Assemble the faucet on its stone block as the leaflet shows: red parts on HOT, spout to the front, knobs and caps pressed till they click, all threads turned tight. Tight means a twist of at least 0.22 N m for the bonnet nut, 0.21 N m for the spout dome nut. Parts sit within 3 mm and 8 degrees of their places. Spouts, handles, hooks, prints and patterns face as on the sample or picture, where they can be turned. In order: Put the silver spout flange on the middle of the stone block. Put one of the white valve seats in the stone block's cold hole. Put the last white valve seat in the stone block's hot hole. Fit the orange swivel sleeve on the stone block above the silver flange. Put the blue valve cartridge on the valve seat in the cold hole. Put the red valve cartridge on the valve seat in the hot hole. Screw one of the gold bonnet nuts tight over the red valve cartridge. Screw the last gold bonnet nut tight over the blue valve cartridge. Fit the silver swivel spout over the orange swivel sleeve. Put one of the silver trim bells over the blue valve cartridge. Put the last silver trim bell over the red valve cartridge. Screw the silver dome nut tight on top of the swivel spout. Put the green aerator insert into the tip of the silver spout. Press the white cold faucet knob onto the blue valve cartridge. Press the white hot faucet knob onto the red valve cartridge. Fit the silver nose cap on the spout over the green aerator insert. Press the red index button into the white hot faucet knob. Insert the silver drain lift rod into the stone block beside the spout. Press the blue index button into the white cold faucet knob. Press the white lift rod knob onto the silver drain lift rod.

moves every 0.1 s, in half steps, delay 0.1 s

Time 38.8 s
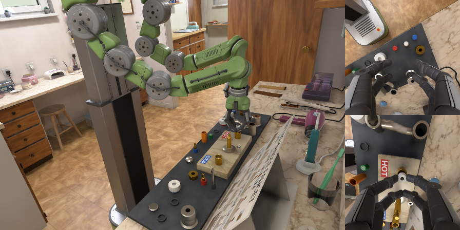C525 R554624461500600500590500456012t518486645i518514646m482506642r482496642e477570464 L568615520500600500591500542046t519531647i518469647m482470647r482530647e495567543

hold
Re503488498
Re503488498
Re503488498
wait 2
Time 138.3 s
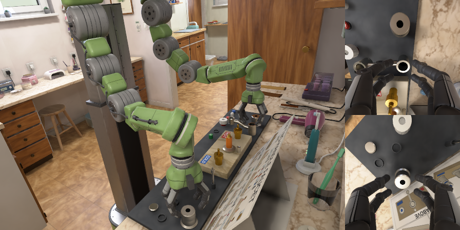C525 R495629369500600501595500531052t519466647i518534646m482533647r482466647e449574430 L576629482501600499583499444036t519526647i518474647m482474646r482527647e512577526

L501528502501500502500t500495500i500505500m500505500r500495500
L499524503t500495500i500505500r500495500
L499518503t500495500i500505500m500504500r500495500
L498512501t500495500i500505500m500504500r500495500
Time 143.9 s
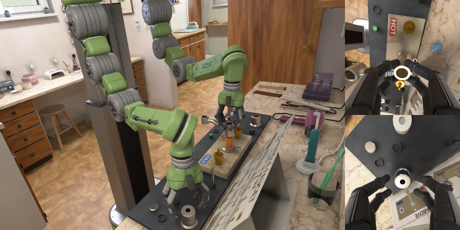C525 R495629369500600501595500531052t519466647i518534646m482533647r482466647e449574430 L542612445495600503588506453008t519511645i518487646m482488645r482512646e505567507

L499508503i502524488m502522489r502477489
L500512504i502524488m502522489r502477488
L499518503i502524488m502522489r502477488
L500526504i502524488m502522489r502477488
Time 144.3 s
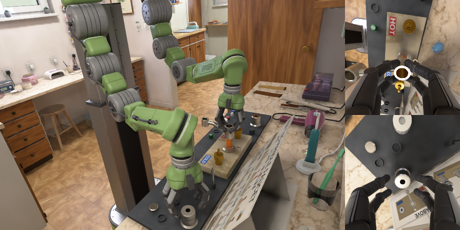C525 R495629369500600501595500531052t519466647i518534646m482533647r482466647e449574430 L542614445495600503588506453008t519511645i518487646m482488645r482512646e504569507

L499532505i502524488m502522489r502477488
L500534507i502524488m502522489r502477489
L499528505i502524488m502522489r502477489
L499522505i502524488m502522489r502477489
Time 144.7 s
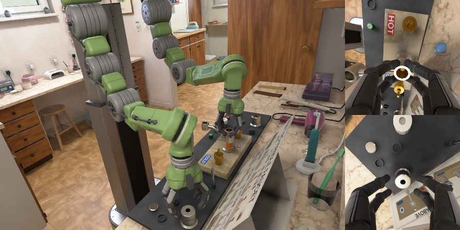C525 R495629369500600501595500531052t519466647i518534646m482533647r482466647e449574430 L542619445495600502588506453008t519511645i518487645m482488645r482512645e504571507

L499520505i502524488m502522489r502477489
L500520507i502524488m502522489r502477489
L500522507i503524488m503522489r503477489
L500524507i503524488m503522489r503477489
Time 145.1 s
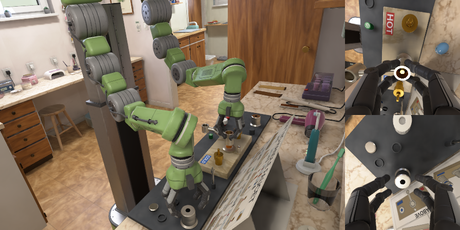C525 R495629369500600501595500531052t519466647i518534646m482533647r482466647e449574430 L542622445495600502588506453008t519511645i518487645m482488645r482512645e504572508

L500524507i503524488m503522489r503477489
L498524508i503524488m503522489r503477489
L498524508i503524488m503522489r503477489
L500522507i503524488m503522489r503477489
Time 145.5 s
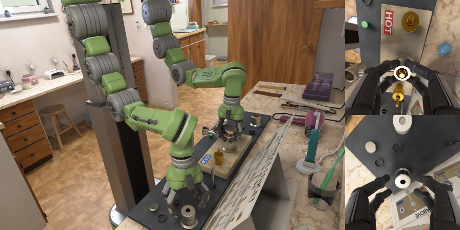C525 R495629369500600501595500531052t519466647i518534646m482533647r482466647e449574430 L541625445495600502588506453008t519511645i518487645m482488645r482512645e504573508

L500518507i503524488m503522489r503477488
L498518508i503524488m503522489r503477489
Lt497487494i503524488m503522489r503477489
Li503524488m503522489r503477489
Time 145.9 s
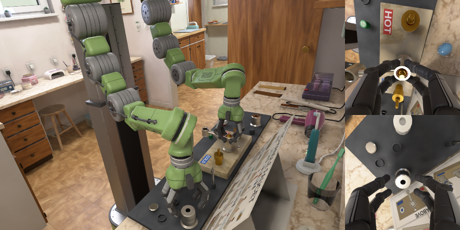C525 R495629369500600501595500531052t519466647i518534646m482533647r482466647e449573430 L542626445495600502588505453007t519511645i518487645m482488645r482512645e504573508

Lt499485492
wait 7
R504500502
hold
hold
hold
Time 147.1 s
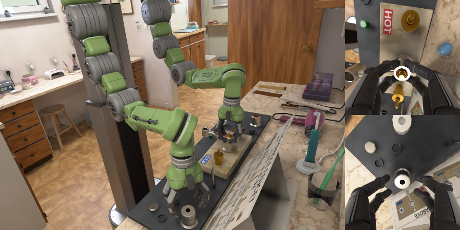C525 R495629369500600501595500531052t519466647i518534646m482533647r482466647e450573430 L542626445495600502588505453007t520510645i518487645m482488645r482512645e504573508

R501506502t500506500i500495500m500494500r500506500 L498504508503498501500t499493497i500513495m500511495r500488495
R501516502t500511500i500489500m500488500r500511500 L498494508t500499500i500501500m500501500r500499500
R501524502t500512500i500488500m500488500r500512500 L500492507t500501500i500499500m500499500r500501500
R499524503t500513500i500488500m500487500r500512500 Li500498500m500499500
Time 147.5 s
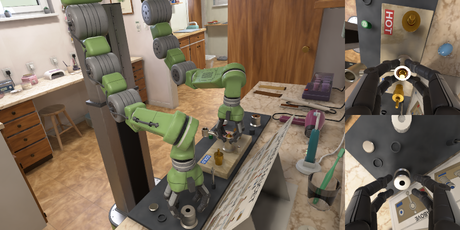C525 R495632369499600501595500531038t519474647i518528647m482526647r482473647e450574430 L541625445495600503589506454010t520512646i518486646m482487645r482513646e504573508

R498520504t500512500i500488500m500488500r500512500 Lt500501499i500499499m500499499r500501499
R497516506t500499500i500490500m500494500r500506500 Lt500502499i500498499m500498499r500502499
R499512505t499504498i500496498m500493497r500505498 Lt499510500i500491500m500490500r500509500
Rt499511495i500487494m500484493r500514494 Lt498514501i500490501m500487501r500511500
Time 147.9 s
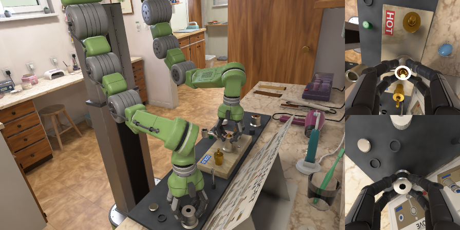C525 R495635369500600501595500531023t519480647i518519648m482519648r482481648e449575430 L541625445495600503589506454014t520514645i518484645m482484645r482517646e504573508

Rt499518492i500480490m500477489r500523489 Lt498511501r500511500
Rt500519492i500478490m500476489r500525488 Lt499505501m500496501r500506500
Lr500501501
Rt499517493r500524490 Li500499500
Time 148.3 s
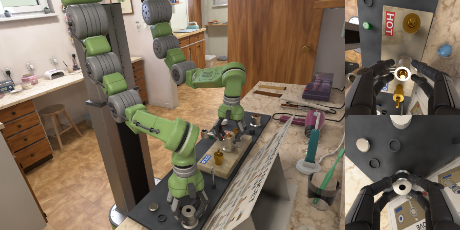C525 R495636368500600500595500531019t519483646i518518645m482517646r482482646e449575430 L541625445495600503589506454035t518526646i518475646m482473646r482528646e504573508

Lt500499500r500498500
Li500499500
Lr500499500
hold
R499502505 L498496501t500503500i500497500m500497500r500503500
R499492505 L498486501t500508500i500492500m500493500r500507500
R499476505 L499472503i500493500
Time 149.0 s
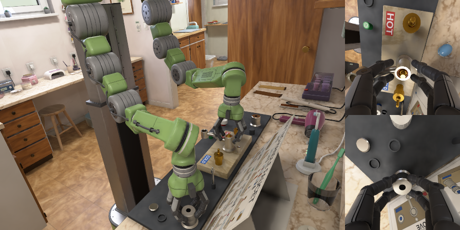C525 R495636369500600501595500531019t519483646i518518645m482517646r482482646e449575430 L541624445495600503589506454039t518528646i518473646m482472647r482528647e504573508

R500444504 L501448506
R504418511 L507430512
R515410531 L524434534
R527414551 L541454560500500500500
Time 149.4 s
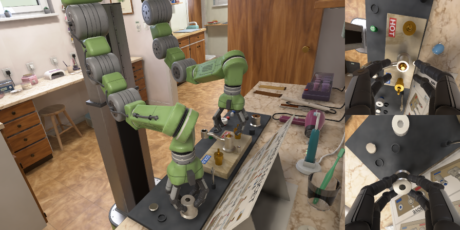C525 R496626369500600501595500531019t519483646i518518645m482517646r482482646e449573431 L542615446495600503589506454051t518534646i518467646m482467646r482533647e504570508

R542434573e512490509 L554486575499500498500e512488537
R551456589 L560514581
R556472597 L560530581
R556478597 L557532580501500497500
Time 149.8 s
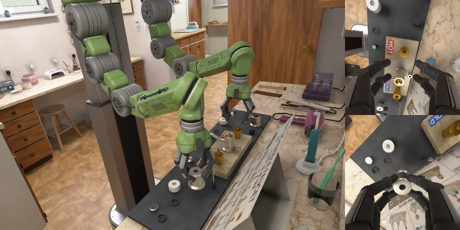C525 R505612385500600500595500531019t519483646i518518645m482517646r482482646e452572436 L554612461495600502589505454051t518534646i518467646m482467646r482533647e506568515

R555480596 L557530580
R555480596 L557530580498500497500
R553480597 L559530579
R552480595 L560530581
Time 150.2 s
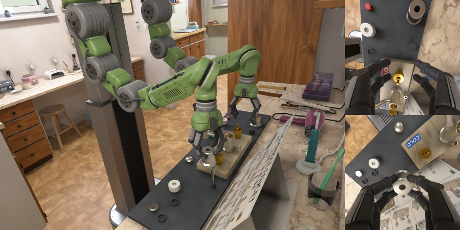C525 R516608405499600500595500531019t519483646i518518645m482517646r482482646e455571444 L566619478497600501589503454051t518534646i518467646m482467646r482533647e509571523

R550484591 L560530581501500497500
R547488582 L558530577500500496500
R531504554 L554528575
R513516527 L549524569500500496500
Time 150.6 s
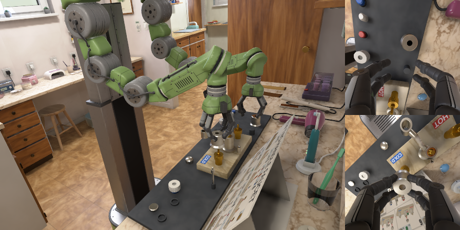C525 R527606423499600500595501531019t519483646i518518645m482517646r482482646e460570450 L579625494498600501589502454051t518534646i518467646m482467646r482533647e512573529

R502514508 L536518551
L521512532
L509504516
L500500504499500498500
